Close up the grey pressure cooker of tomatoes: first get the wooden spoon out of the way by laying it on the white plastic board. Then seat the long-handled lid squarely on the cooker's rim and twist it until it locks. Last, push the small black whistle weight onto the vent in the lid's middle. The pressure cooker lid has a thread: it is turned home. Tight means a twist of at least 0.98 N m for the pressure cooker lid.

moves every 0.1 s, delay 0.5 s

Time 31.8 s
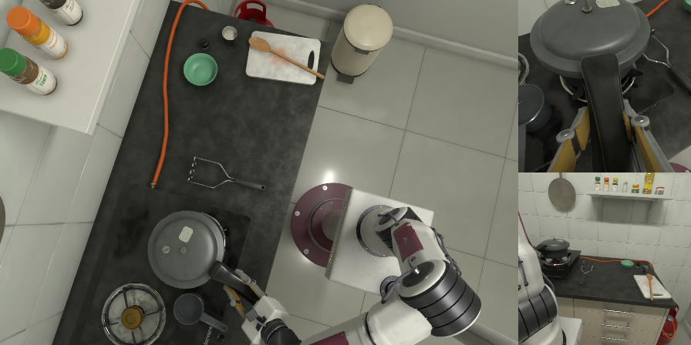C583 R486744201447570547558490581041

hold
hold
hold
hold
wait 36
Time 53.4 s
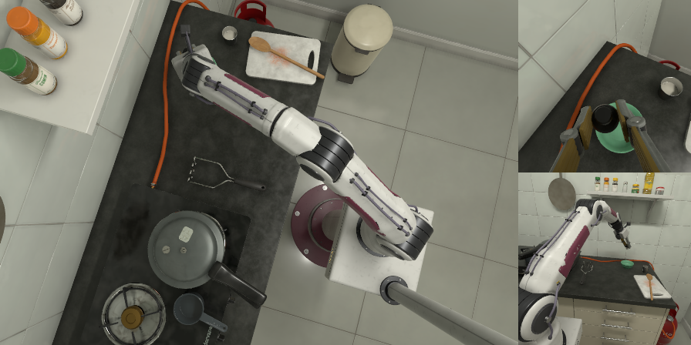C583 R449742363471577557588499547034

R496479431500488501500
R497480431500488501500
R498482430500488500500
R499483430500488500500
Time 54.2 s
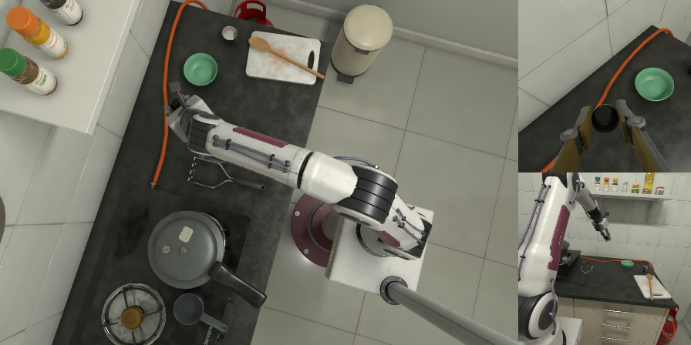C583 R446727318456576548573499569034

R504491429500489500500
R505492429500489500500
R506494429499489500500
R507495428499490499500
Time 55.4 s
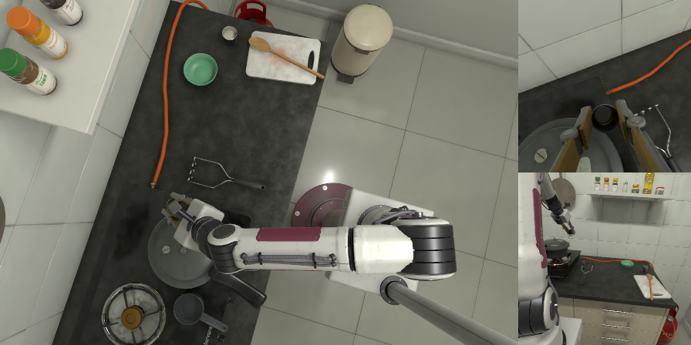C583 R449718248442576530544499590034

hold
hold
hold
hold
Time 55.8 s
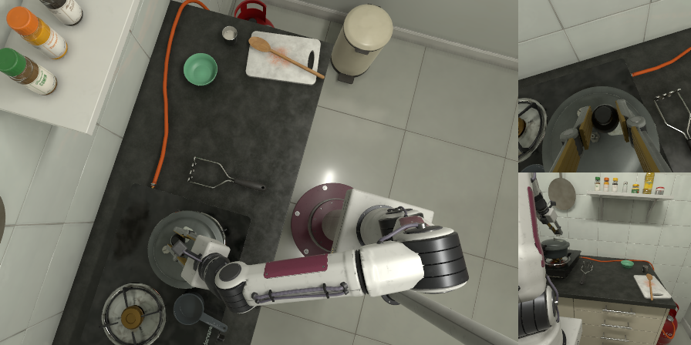C583 R452718228440576525537499593034

hold
R499502500
R498504500
R498505501
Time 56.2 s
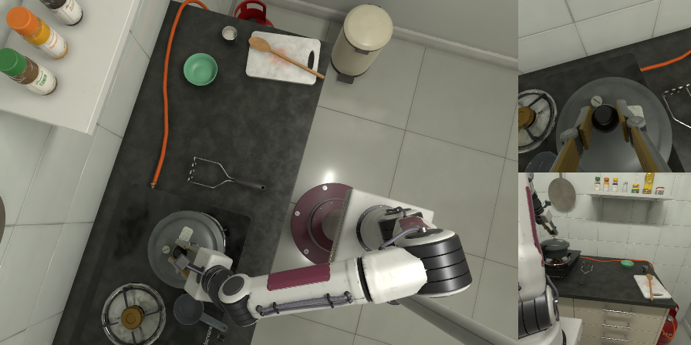C583 R453718225440576523535500594034

R498505501
R499505500
R500506500
R500506500
R500507500
R500507500
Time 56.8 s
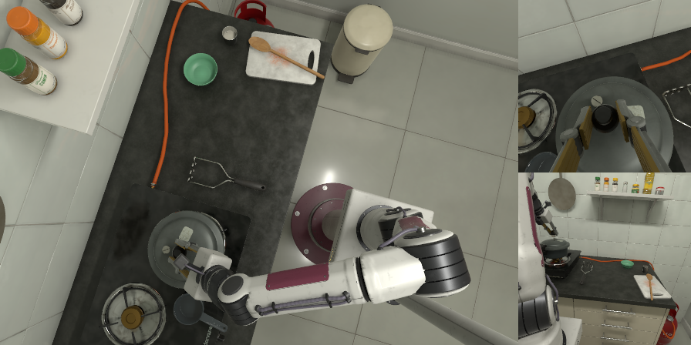C583 R452719225440576523536500593034

R500507500
R500507500
R500507500
R500507500
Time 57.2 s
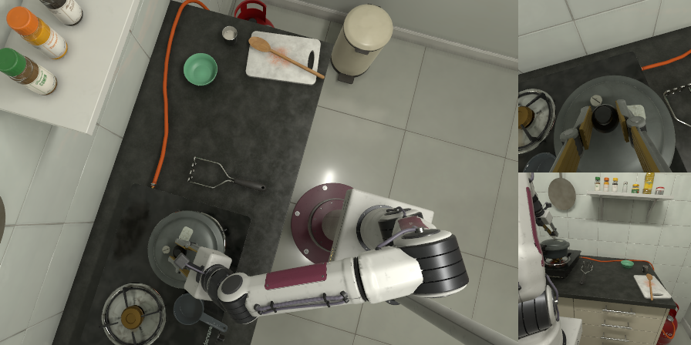C583 R452721225440576523535500593034

R500506500
R500507500
R499500500
hold
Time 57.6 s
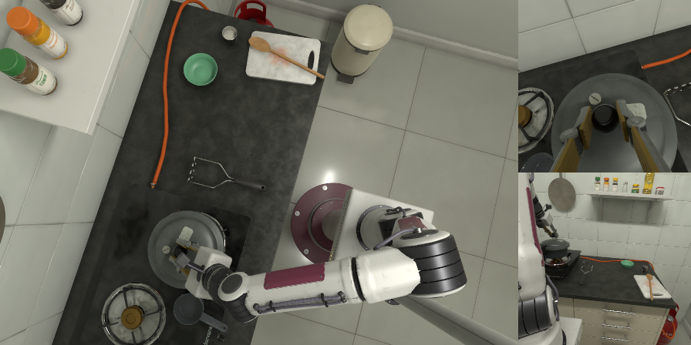C583 R452724225440576523536500593034

hold
hold
hold
hold
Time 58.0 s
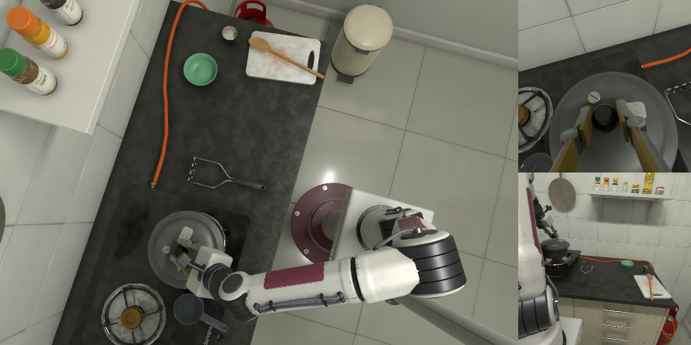C583 R452725225439576523535500594034

hold
R499501500
hold
hold
hold
hold
hold
hold
R500500500
hold
hold
hold
R500500500500500500536
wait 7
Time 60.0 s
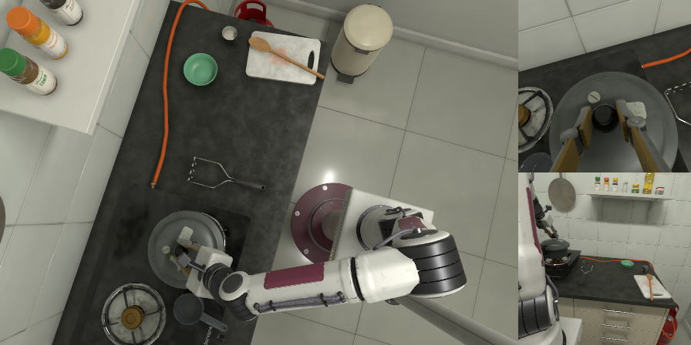C583 R452725225439576523535500594034

R501497499
R503490498
R509479496
R519467493
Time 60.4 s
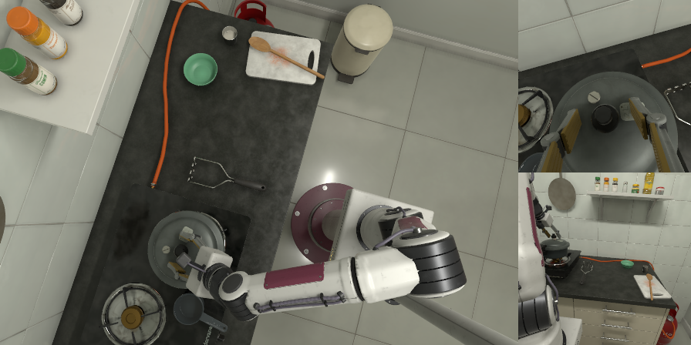C583 R452725225439576523535500594070

R529460489
R535459487
R535465487
R529474489
R520483492
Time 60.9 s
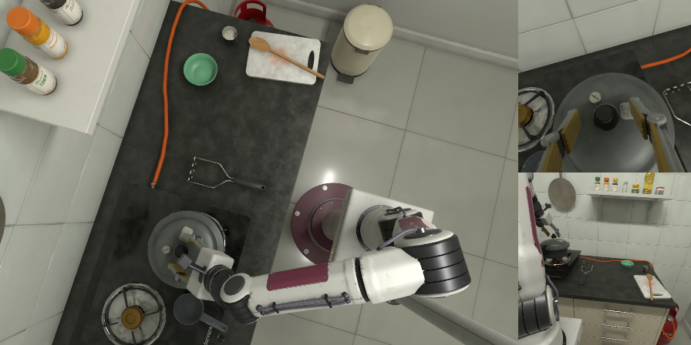C583 R455719224439576523535500594070

R511492496
hold
hold
hold
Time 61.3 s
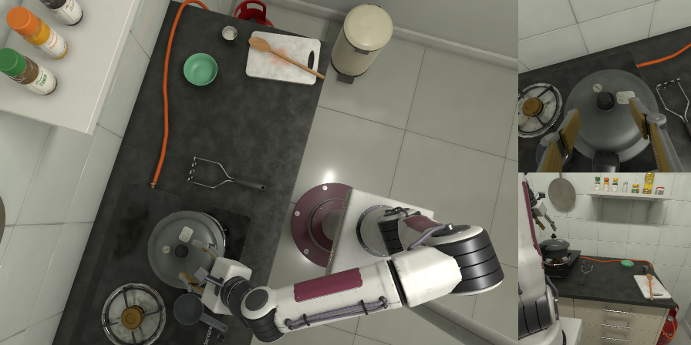C583 R466707220439576523535500594070

hold
hold
hold
hold
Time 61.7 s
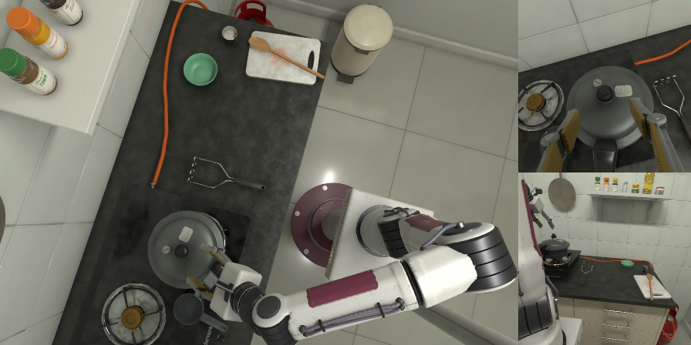C583 R468705219439576523535500594070

hold
hold
hold
hold
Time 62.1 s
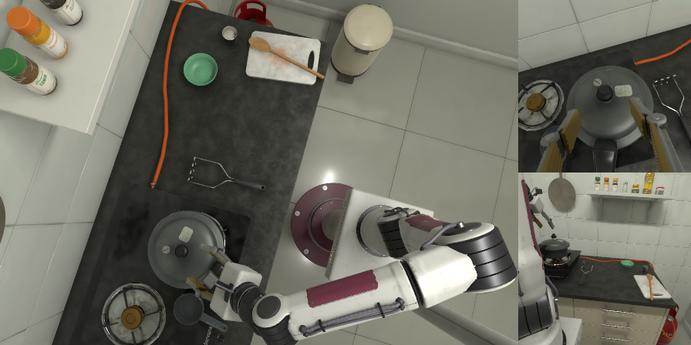C583 R468705219440576523535500594070

hold
hold
hold
hold
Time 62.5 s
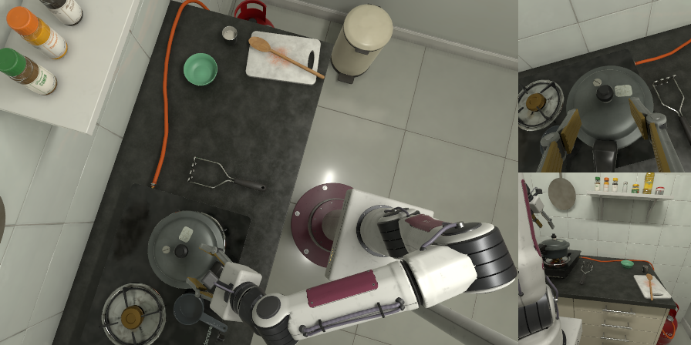C583 R468705219440576523535500594070

done
